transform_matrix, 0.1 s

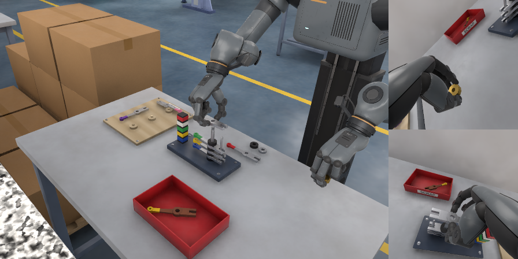R 606 -10 137, -2 33 -94, 99 -12 -7, 10, tips 17 27 108, 25 63 110, 6 45 64, -14 43 56. L 475 279 76, 1 0 -100, -100 4 -1, 21, tips 16 -27 123, 25 -65 125, 6 -64 125, -14 -42 56. Base. Camera 1130 562 619, -53 -65 -55, -78 62 2
right matrix: 0.132 0.991 -0.024 0.606 0.938 -0.117 0.327 -0.010 0.321 -0.066 -0.945 0.137; gripper: 0.010; thumb: 0.017 0.027 0.108; index: 0.025 0.063 0.110; middle: 0.006 0.045 0.064; ring: -0.014 0.043 0.056
left matrix: -0.043 -0.999 0.008 0.475 -0.999 0.043 -0.004 0.279 0.004 -0.008 -1.000 0.076; gripper: 0.021; thumb: 0.016 -0.027 0.123; index: 0.025 -0.065 0.125; middle: 0.006 -0.064 0.125; ring: -0.014 -0.042 0.056
base: 0.000 0.000 0.000

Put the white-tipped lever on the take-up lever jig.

right matrix: 0.132 0.991 -0.023 0.606 0.938 -0.117 0.327 -0.010 0.321 -0.065 -0.945 0.133; gripper: 0.000; thumb: 0.018 0.030 0.106; index: 0.025 0.057 0.107; middle: 0.006 0.044 0.064; ring: -0.013 0.043 0.056
left gripper: 0.006; thumb: 0.018 -0.042 0.119; index: 0.025 -0.056 0.122; middle: 0.005 -0.057 0.122; ring: -0.013 -0.042 0.056
